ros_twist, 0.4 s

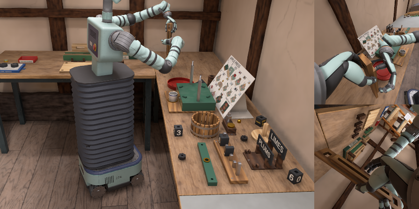R 534 96 1058, 61 76 -21, -78 62 -1, 46, tips 13 10 104, 18 70 105, 3 69 105. L 544 103 1140, -40 -28 -87, -64 77 5, 28, tips 14 -16 104, 17 -55 105, 4 -59 105. Base. Camera -544 -1848 1689, 40 79 -47, 90 -44 3

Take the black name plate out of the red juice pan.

right_twist: {linear: {x: 0.000, y: 0.000, z: 0.000}, angular: {x: 0.00, y: 0.00, z: 0.00}}
right_gripper: {position: 0.032}
right_thumb: {thumb_x: 0.000, thumb_y: 0.011, thumb_z: 0.000}
right_index: {index_x: 0.000, index_y: -0.016, index_z: 0.000}
right_middle: {middle_x: 0.000, middle_y: -0.014, middle_z: 0.000}
left_twist: {linear: {x: 0.000, y: 0.000, z: 0.000}, angular: {x: 0.00, y: 0.00, z: 0.00}}
left_gripper: {position: 0.013}
left_thumb: {thumb_x: 0.000, thumb_y: 0.000, thumb_z: 0.000}
left_index: {index_x: 0.000, index_y: 0.000, index_z: 0.000}
left_middle: {middle_x: 0.000, middle_y: 0.000, middle_z: 0.000}
cmd_vel: {linear: {x: 0.000, y: 0.000}, angular: {z: 0.000}}
